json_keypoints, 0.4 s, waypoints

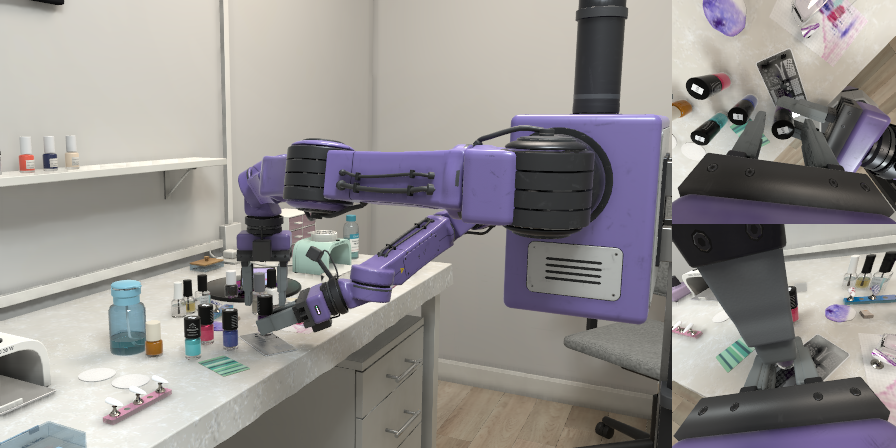R 602 -5 48, 84 39 -38, 42 -91 0, 27. L 602 -5 96, 0 0 -100, -90 -44 0, 50. Camera -66 995 423, 46 -88 -16, -89 -46 0
{"right": {"points": [500.6, -51.5, 93.5, 591.8, 16.3, 48.4, 611.3, -25.9, 48.4]}, "left": {"points": [602.3, -5.0, 216.4, 570.4, -20.3, 96.5, 633.5, 10.9, 96.4]}}

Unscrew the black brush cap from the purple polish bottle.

{"right": {"points": [500.6, -51.3, 93.6, 593.9, 11.9, 48.4, 609.2, -21.3, 48.5]}, "left": {"points": [602.8, -4.7, 216.4, 586.7, -12.0, 96.4, 618.0, 3.3, 96.4]}}
